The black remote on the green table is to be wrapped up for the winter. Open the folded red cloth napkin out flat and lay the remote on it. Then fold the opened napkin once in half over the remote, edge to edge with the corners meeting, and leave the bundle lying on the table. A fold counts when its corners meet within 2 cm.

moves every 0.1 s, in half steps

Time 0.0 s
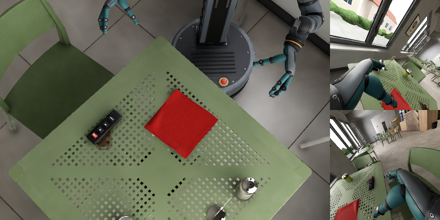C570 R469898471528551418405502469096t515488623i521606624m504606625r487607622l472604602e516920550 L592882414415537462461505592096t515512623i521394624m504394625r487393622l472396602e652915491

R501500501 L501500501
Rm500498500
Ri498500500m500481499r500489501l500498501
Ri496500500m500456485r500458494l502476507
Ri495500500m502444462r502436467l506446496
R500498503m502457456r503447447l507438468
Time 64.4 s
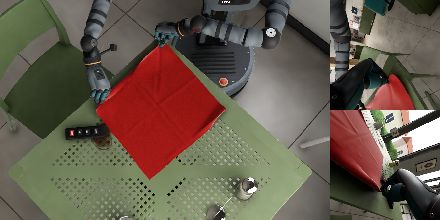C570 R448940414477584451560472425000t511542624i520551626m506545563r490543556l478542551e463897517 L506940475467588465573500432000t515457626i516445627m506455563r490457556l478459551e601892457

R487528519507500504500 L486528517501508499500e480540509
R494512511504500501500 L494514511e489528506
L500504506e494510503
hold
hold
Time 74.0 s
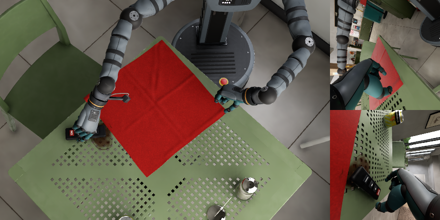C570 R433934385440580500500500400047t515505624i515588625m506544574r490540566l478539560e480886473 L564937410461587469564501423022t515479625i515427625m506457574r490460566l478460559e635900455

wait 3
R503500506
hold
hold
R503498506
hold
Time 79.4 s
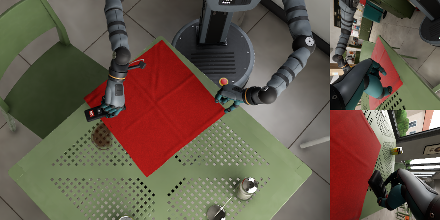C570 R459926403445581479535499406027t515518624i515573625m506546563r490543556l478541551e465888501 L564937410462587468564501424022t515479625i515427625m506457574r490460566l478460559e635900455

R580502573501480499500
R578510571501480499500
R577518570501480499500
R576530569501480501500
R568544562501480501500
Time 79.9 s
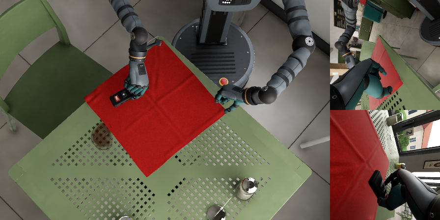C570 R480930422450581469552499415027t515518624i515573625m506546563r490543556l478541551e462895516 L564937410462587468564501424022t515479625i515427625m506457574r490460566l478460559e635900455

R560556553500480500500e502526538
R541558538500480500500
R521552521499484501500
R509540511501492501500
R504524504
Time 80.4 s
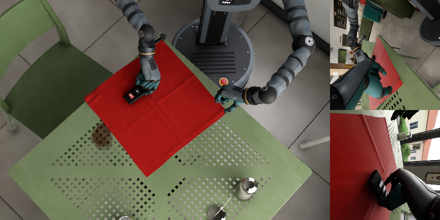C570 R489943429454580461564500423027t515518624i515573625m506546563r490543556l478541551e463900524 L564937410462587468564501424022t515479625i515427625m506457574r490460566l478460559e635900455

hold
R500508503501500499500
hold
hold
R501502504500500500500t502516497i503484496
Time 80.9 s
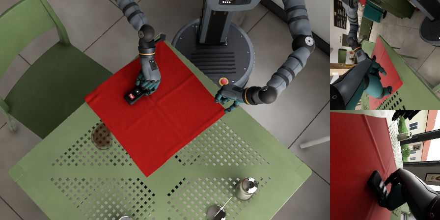C570 R490944429454579460565499424027t513518624i514573625m506546563r490543556l478541551e463900524 L564937410462587468565501424022t515479625i515427625m506457574r490460566l478460559e635900455

R503498506t500506499i501494499
R501498504t500499500i500501500 L500498503
R501498504t500499500
R501496504t500498500i500502500
R500492503t500498500i500502500
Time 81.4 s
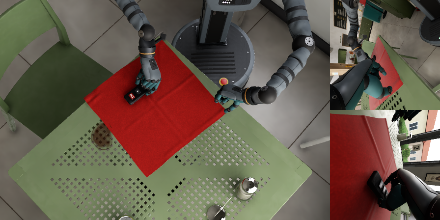C570 R490944430454579460565499424030t513515624i514575625m506546563r490543556l478541551e463900524 L564937410462587468564501424022t515479625i515427625m506457574r490460566l478460559e635900455

R501484501t500495500i500506500m500499502r500499501l500499501
R501474499499500499500t501495500i501507500m500498506r500499502l501497503
R503458489491496492500t502497500m500498507r500498506l500498505
R501442473486492483500m500499507r500499504
R504442448483490478500m500500506r500497504l500500503
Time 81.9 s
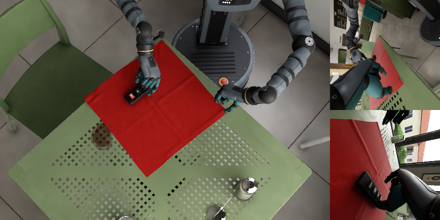C570 R490935427461580455567491426037t515511624i515582625m506543570r490541560l478539555e463900525 L564937410462587468564501424022t515479625i515427625m506457574r490460566l478460559e635900455

R506450425480490478500r500499505l500501503
R506462414480490478500
R508474409481492482500m500500501l501500502
R509484408484494487500
R510490407489496492500r500500501l501500501
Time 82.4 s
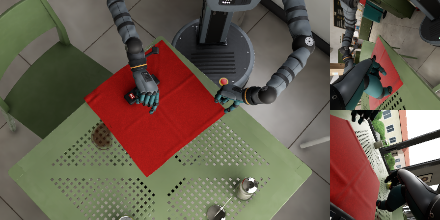C570 R492926402480577439568467435038t515511624i515583625m506543574r490540565l479539558e463892509 L564937410462587468565501424022t515479625i515427625m506457574r490460566l478460559e635900455

R512494405491498497500l500500501e523462411
R512498405494500503500e533464404
R513502404499504510500e543476402
R515512405504506516500e557482393
R515520405507508521500
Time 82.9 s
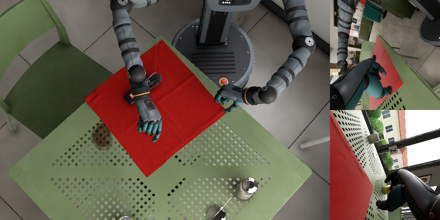C570 R494926375476575438569468435038t515511624i515583625m506543574r490540566l478539559e472884483 L564937410462587468565501424022t515479625i515427625m506457574r490460566l478460559e635900455

R515526408509510525500
R516536415512512528500
R515544428514514531500
R512546456513514532500
R510540479512510528500
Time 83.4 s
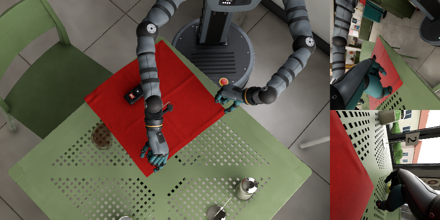C570 R497936354451572451566494425038t515511624i515583625m506543574r490540566l478539559e496887459 L564937410462587468565501424022t515479625i515427625m506457574r490460566l478460559e635900455

R504522496506506517500
hold
R501500507
hold
R503500506
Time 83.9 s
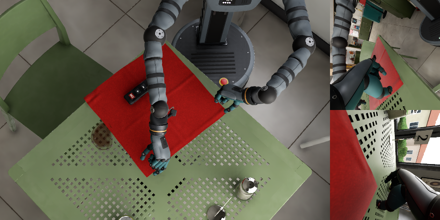C570 R496939352445570454564501423038t515511624i515583625m506543574r490540566l478539559e501888457 L564937410462587468564501424022t515479625i515427625m506457574r490460566l478460559e635900455

L503500503
R503500506t500506500i500494500 L504504501
R503506506t500511500i500490500 L506508500
R504510504t500505500i500495500r500500499 L504512499
R504510504t499500500r500501500 L504514499
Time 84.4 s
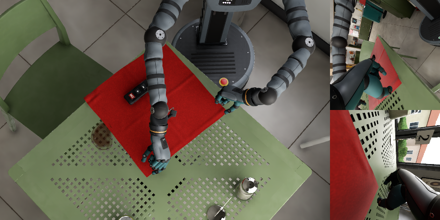C570 R497941352445570454564501423026t515518624i515575625m506543574r490540566l478539559e501890456 L564939409462587468564501424022t515479625i515427625m506457574r490460566l478460559e635901455

R503508506t500502500i500497500 L506514500
R503508506t500505499i500493499 L504514501
R504508507t501513498i501486498m500500497r500500497l501500498 L504512501
R506508506t500502500i500499500m500500501r500499500l501500500 L503512500
R503506506t500504500i500497500m500500501 L504510501501500501500
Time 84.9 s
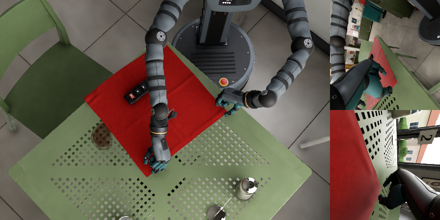C570 R497943352445570454564501423014t516526623i516566624m506543572r490540564l479539558e502891456 L565943408462587468564501424022t515479625i515427625m506457574r490460566l478460559e634903456

R503506506t499496501i499506501 L503510503
R503508506l500500501 L503512503
R503512506 L503516503
R504512507 L501512504
Rt500499500 L500506503
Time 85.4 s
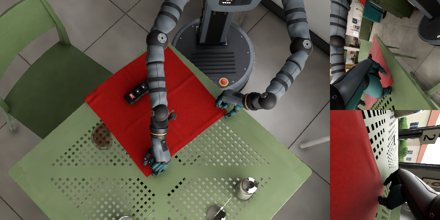C570 R497946352445570454564501423021t514522624i515572625m506543574r490540566l479539560e503893455 L565946408461587469564501423022t514479624i515427625m506457574r490460566l478460559e634905456

hold
Rt501499500
Ri501501500 Lt502499500
R501500507t501505500i501495500 Lt501495500i500505500
R500502508 L500502506
R499502510 L499502507t501495500i500506500
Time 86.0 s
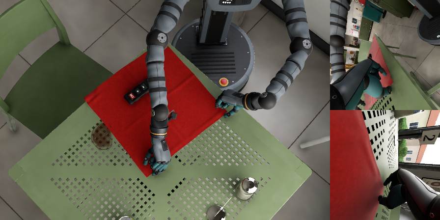C570 R497946352445569454564500423018t514524624i515571625m506543574r490540566l479539560e503893456 L565946409461587469564501423019t514477624i515430626m506457574r490460566l478460559e634905456

R494502511t500504500i500495500 L499502507t501495500i500506500
R496502513t500504500i500495500 L497502509t501495500i500506500
R497502511i500494500 L497502509t501495500i500506500
R497500511t501503501i501493500 L499502507t501495500i500507500
R494500511t501503500i501492499 L499502507t501495500i501506500
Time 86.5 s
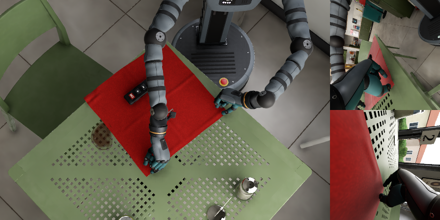C570 R496946353445569454565500424011t515529624i515566626m506543574r490540566l479539560e501892456 L564946410461587469564502423009t514471625i515437626m506457574r490460566l478460559e634905456

R494500511t500504500i501492499 L499502507t501495500i501507500
R497500511t500505500i501493500 L500502506t501495500i501508500
R497500511 L500502506t501495500i501507500
R497500511t500504500i501494500 L500502506t500495500i501509498
R497500511t500505500i501492499 L499500507t500495500i501509498e499494499
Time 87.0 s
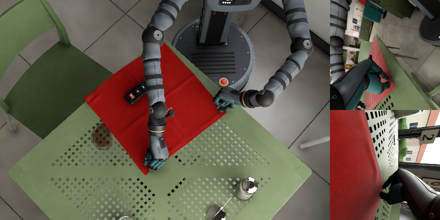C570 R495946354445570454564500424001t515535625i516559626m506543574r490540566l479539560e499891457 L563946411461587469564502423000t515464625i516447626m506457574r490460566l478460559e635905456

R496500510t500505500i501492499 L499500507t500495500
R496500510t500505500i501492499 L500500506t501494500
R500500508t500505500i501494499 Lt501492499
Rt500506500i501494498 Lt501491499
Rt500506499
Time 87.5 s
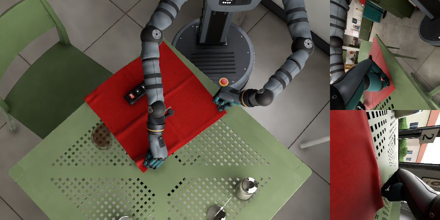C570 R494946355445570454564501423000t515540625i516552626m506543574r490540566l479539560e498891458 L563946411461587469564501424000t514461626i517451625m506457574r490460566l478460559e635904456

R499492510t500507499 L497492509t502490497i502508497r500500499
R493480516t501507497i501493498l500500499 L492480514t503485494i503514494m500500497r500500497l501500498
R486468520t501512495i502488496m500500497r500500497l500500497 L487468519t503482493i503517493
R486466523t502515494i503483494 L487466521i501516493m500500497r500500497l501499497
R485468524t502515494m500500497r500500497 L486470523m500500497r500500497
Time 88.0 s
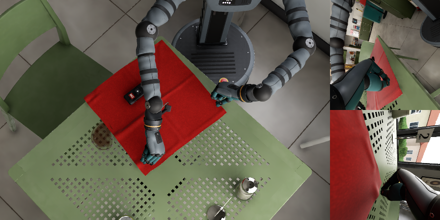C570 R491941358445570454564501423000t514542625i517552626m506543572r490540564l479539557e493887461 L560940415461587469564501423000t513461625i519454624m506457571r490460563l479460557e636902456

R486472523i503484494m500500497r500500497l501501498 L486474523t502496499i498496501m500500497l500500498
R489480517t502516494m500500497r500500497l501501498 L490480518t502497499i499495501m500499500r500499500l500501500
R496490510t501508498i499493498m500500497r500500497l501501498 Li499496501m500500503r500500502l500501502
Rt500502500i496500500m500501498r500501499l500500498 Lt502493498i501504499m500500503
R504498504t500502499m500500501r499501501l500499501 Lm500501500r500499500l501500500
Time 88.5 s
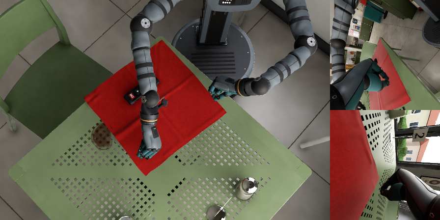C570 R489937361445570454564501423000t514541625i518552626m506544568r491540560l479540554e489884464 L558936418461587469565501424000t513459625i517448626m506457571r490460563l479461557e637901456

Rt500504498i500497499m500500503r499501503l500499502 Lm500500498r500499498l500499498
Rl500499503 Lt501496498i500504498
Rt501505498i501495498l500500501 Ll500500499
Ri501494498m500500499r500500499 Lt501496498i500502499
Rt501505498l500501499 Lt501498499i500497500m500500502r500500502l500501502
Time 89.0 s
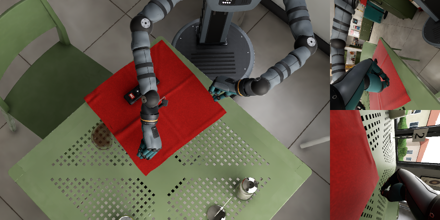C570 R489937361445570454564501423000t514542624i517552626m506544570r490541563l478540557e489884464 L558936418461587469564502424000t513461625i518451625m506457570r490459561l479460556e637901456

Rm500500498r500501498l500501499 Lt501497499i500497500m500500503r500501503
Ri501495498 Li500498500l500500503
Rl501500499 Lt501496499m500500502
hold
Ri500496499
Lr500500501
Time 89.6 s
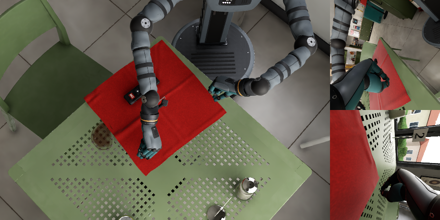C570 R489937361445570454564501423000t514542624i518552626m506544569r490541561l479540555e489884464 L558936418461587469564502424000t513461625i518451625m506457573r490460564l478460559e637901456

hold
Rt501504498
hold
hold
hold
hold
Li500498500
hold
hold
Ri501497499
hold
Rt500504499
hold
hold
hold
hold
hold
Lt501497499
hold
hold
Lt501496499
Li500498500
Lr500500499l501500499
Lm500500499
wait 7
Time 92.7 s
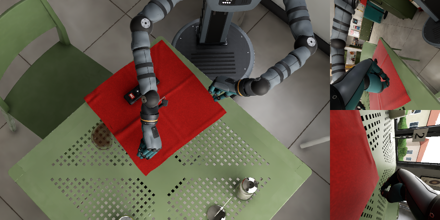C570 R489937361445570454564501423000t514541624i518552626m506544569r490541561l479540555e489884464 L558936418461587469564502424000t513461624i518451625m506457572r491460564l479460558e637901456

R506502500t500503499 L506500497t501497499i501497500m500500501
R510504496t500496500i500504501m500500501r500500501l500500501 L510504493t501503500i500491502r500500501l500500501
R514506494t500484500i499515501m500500504r500499503l500499503 L511506491t501514500i498478503m500500502
R514506494t500478500i498523501m500500505r500498504l500499504 L511506491t501519499i499475501r500500502
R514506494i497519499 L511504491i497477500l500501501
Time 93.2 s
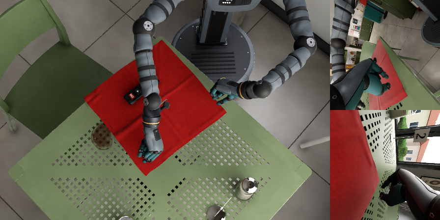C570 R491939359445570454564501423010t514529624i518564627m506543572r490540564l478539558e491886462 L560938416461587469564502423011t514472624i517435628m506457574r491460565l479460559e637902456

R513506493t500490500i498510499m500500502r500500502 L511506491
R511506494t501497500i499502499 L511508491t500503500i498497498
R513506496501500501500t501500500 L513510490
R511506497 L513508490t501499501i500503499
R510508498i499499500 L511508489
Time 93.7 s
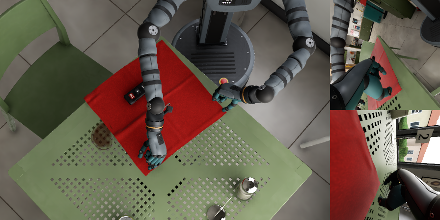C570 R493941356444570455564502423024t515520624i516574626m506543574r490540566l478539559e496888459 L562940412461587469564502424024t514481624i515426626m506457574r491460566l479461560e636902456

R507508501t500501501 L510510493i500501500
R508508500i500499500 L507510496
R508508500t500501500 L507510496t500499500i500501500
R508510500t500501500 L506510497
R506508500 L507510499
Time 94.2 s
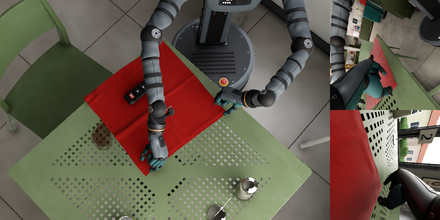C570 R495944355444570455564502423023t515521624i515573626m506543574r490540566l478539559e498890458 L564943410461587469564502424022t515479624i515427625m506457574r491460566l479461560e634904456

R508508500 L506508500
R506510503 L504510501
R504512504 L501512501
R503506506 L501508501499500499500
hold
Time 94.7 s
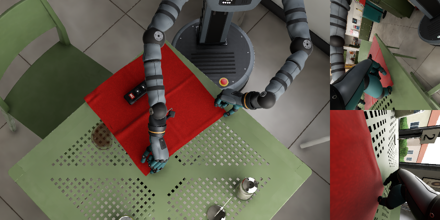C570 R495946354444570455564501423022t515521624i515573626m506543574r490540566l478539559e500892457 L565946409461587469564501423022t514479624i515427625m506457574r491460566l479461560e634905456

hold
hold
R500502508t500505500i500493500 L500502506t501495500i500505500
R499502510 L499502507
R497502511t500505500 L499502507i500505500
R497502511t500505500i501494499 L497502509t501496500i500506500e500496500
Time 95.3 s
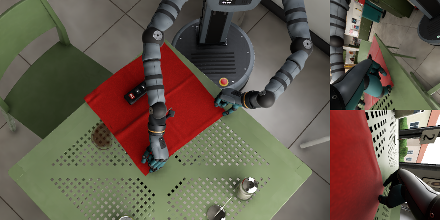C570 R495946354445570454564501423016t515525624i514569626m507543574r490540566l478539559e499892457 L564946410462587468564501423016t514475624i515431626m506457574r491460566l479461560e634905456

R497502511t501507498i502489497 L497502509t501499500i500502500
R497502511t502520494i504476493m500500497r500500498l501500498 L499502507t502485496i502515496m500500499r499499498l500499499
Rt503527489i505470488r500500497 Lt504471490i505527489m500500497r500500497l501500497
Rt502520493i504480492m500500497l501500497 Lt504469488i505529487
R500500508t499489504i497514504m500500502r500500502l500500502 Lt502483493i502515493m500500497r500500497l501500497
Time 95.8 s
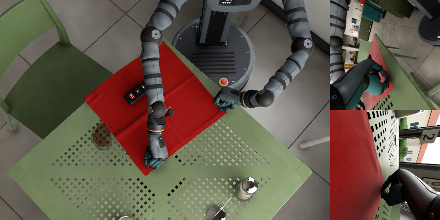C570 R494946355444570454564501423000t516541620i519550621m507543571r490540563l479539557e498892458 L563946411462587469564501423000t516458620i520449621m506457572r490460564l479461557e635904456

Ri496514504m500500503r500500502l500500502 Lt501491497i498508497m500500497r500500497l501500497
R501504507i495515504 Lt500513504i496487505m500500503r500500502l500500502
Ri497511502r500500501l500500501 Lr500499504l500500502
Ri498508501 L500500503
Ri498506501 Li498490502r499500502l500500502
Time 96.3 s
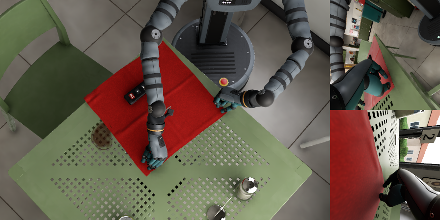C570 R494946355444570455564502423010t515530625i515565625m507544574r490540566l479539560e497892458 L564946411462587469564501424005t515469624i516441625m506457574r491459565l479461558e635904456

R501498504 L501500501
Li498492501
hold
Ri499500501 L501500504t500501501
R503498506i499499500 Lt500501501i499500500
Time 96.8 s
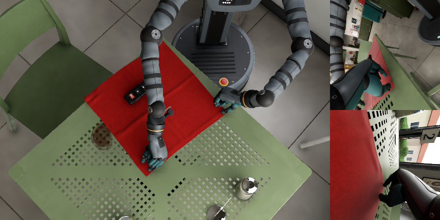C570 R494946355444570455564502423012t515529625i514568626m507544574r490540566l479539560e498892458 L564946411462587469564501423011t515470624i515432626m507457574r490460566l479461559e635904456

Rt500499500 Lt500503501i500501500
R503496506t500493500i499505499 L500496503t501510500i501496499
R501490507t500488500i499513499 L499492504t501518500i500490500
R500486508t500484500i500517499 L497488506t501522499i500484500
R499486510t500482500i501516500 L499488507t500518499i500482500
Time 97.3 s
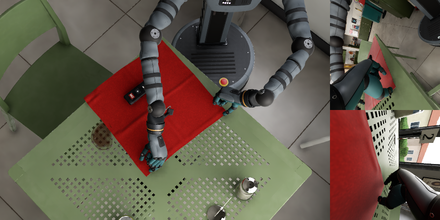C570 R494945356444570455564502423027t515519625i514578625m507544574r490540566l479539560e497890459 L563945411462587469564501423031t515486625i515423626m507457574r490460566l479461559e635904456

R500490508t500481500i501515500 L499492507t500516500i500482500
R501494507t500481500i501515500 L499496507t500515500i500482500
R501496507t500483499i500514499 L497498506t500514500i500487500
R500498508i500510499 L497500506i501492499
R500498508 L499500507
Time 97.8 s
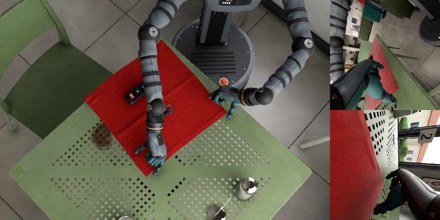C570 R493944357444570455564502423066t515492624i515601625m507544574r490540566l479539560e495890459 L562944412462587469564501424066t515509624i515399625m506457574r490460566l479461559e635903456

R500498508 L499500507i500498499
R500498508 L500498506
R499498507499500499500 L499498507
R500498508
L499500504499500499500
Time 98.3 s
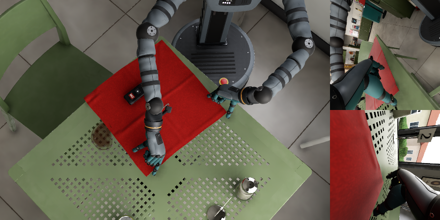C570 R492944357445570455564501423068t515491624i515603625m507544574r490540566l479539560e494889460 L561943413462587469564501423066t515510624i515401626m506457574r490460566l479461559e636904456

R501498507 L497500506
R499498507
R497498509 L499498507
R500498508 L499498507
R501498507 L500500506
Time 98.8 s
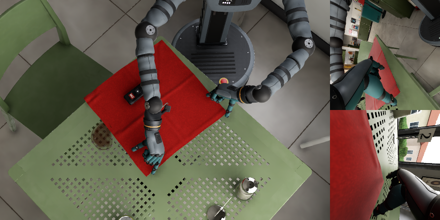C570 R491944358445570455564501423068t515491624i515603625m507544574r490540566l479539560e493889461 L561943413462587468564500423066t515510624i515401626m506457574r490460566l479461559e636904456

R501498507501500499500 L499500504
R500498508 L497500506
R500498508
R500498508 L499498507501500499500
L499498507
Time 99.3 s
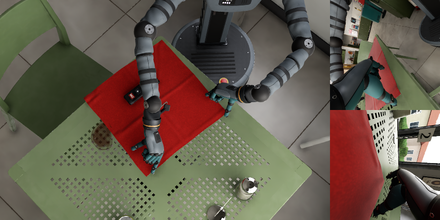C570 R491944359445571455564501423068t515491624i515603625m507544574r490540566l479539560e492889462 L560944414463587469564500424066t515510624i515401626m506457574r490460566l479461559e635904456

R499500507 L499502507
R499504507 L500506506
R500508508 L499508504
R501508507 L499508504
R501510507 L500508506
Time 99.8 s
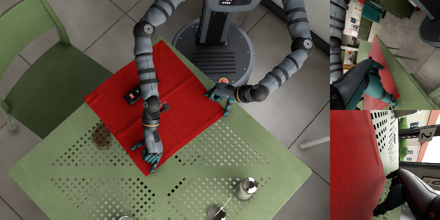C570 R490945360445571455564501423068t515491624i515603625m507544574r490540566l479539560e491889462 L559945415463588469564500423066t515510624i515401626m506457574r490460566l479461559e635905456

R503510506 L501508504
R504506504 L501506501
Li500495499
Ri501500500 L501504501i501494498
Rt501500500
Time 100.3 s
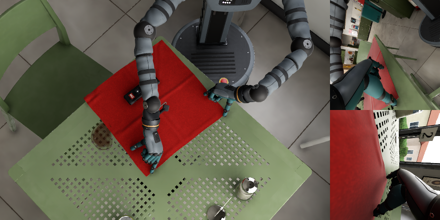C570 R490947360445571455564501423068t514490624i514603624m507544574r490540566l479539560e492890462 L559946415463587469564500423067t515510624i514398625m506457574r490460566l479461559e635905456

Rt501503501i501498501 Lt501497501i501500500
R501502507t501509501i501492501 Lt500492501i500508501
Rt501514501i501487501 L500502506t501487500i500514501
R499502507i501487500 L499502507t501488500i500515501
R497502509t501510500i501490500 L499504507t501490499i501506500
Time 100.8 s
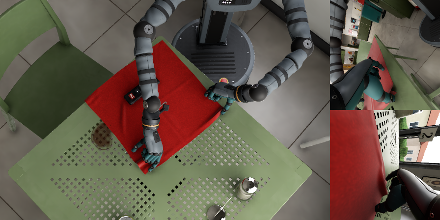C570 R490947360445570455564501424052t514501625i514593625m507544574r490540566l479539560e491890462 L558946416463587469564500423052t514499624i514408625m506457574r490460566l479461559e635905456

R496502510t501509501i501489501l500500499 L497504506t501495500i501506500
R496502510t502526498i503473498m500500497r500500497l500500497 L497504506t501489501i501511501r500500499
R497502511t503534495i504466495l501500497 L497504509t502475499i502526499m500500497r500500497l500499498
R497502511t503529494i504470494m500500497r500500497 L497504509t503468496i503532496l501500497
R494504511t502517496i502483496m500500497r500500497l501501497 L499506507t503477496i503523496m500500497r500500497l501500497
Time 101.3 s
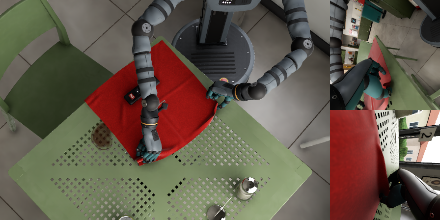C570 R489946361445570455564501424002t516534621i517559621m507544571r490540563l479539557e490890463 L557946417462587469564500423018t514476624i515430625m507457572r490460564l479461558e635905456

R496502510t501503500i500496500m500500497 L500506506t502487497i502513497m500500497r500500497l501499498
R497500511t500496502i499503502m500500497r500500497 L499504507t501498500i500501500m500500497r500500497l501500498
R496500510t500494503i499505503m500500497r500500497l500500498 L499502507t500503502i499497502m500500497r500500497l500500498
R497502509t500494503i499505503m500500497l500500498 L500502506t500505502m500500497r500500497l500500498
Rt500495502i499504503r500501499l500501498 Lt500505502i499495502m500500497l500499498
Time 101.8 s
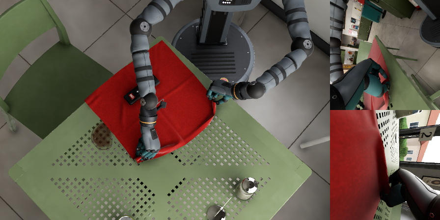C570 R488946363445570455564501424002t515534623i517557623m507544566r490540559l479540553e488889464 L556946418463587469564500423003t515467622i516440623m507456567r490460560l479461554e635906456

Rt500497501m500501500r500502500l500501500 Lm500499498r500499499l500499499
Rt500499500m500500502r500501501l500500502 Li499496502m500500501r500498500l500500501
Ri499502501l500500502 L500504503m500500503r500499502l500500502
R501502501i499503501m500500502r500500502l501499502 L501504501t501497500i500502500
R504500499t500499501i499504501m500499503r499500503l501498503 L503502497t501492498i501507498m500499500r500499500l501500500
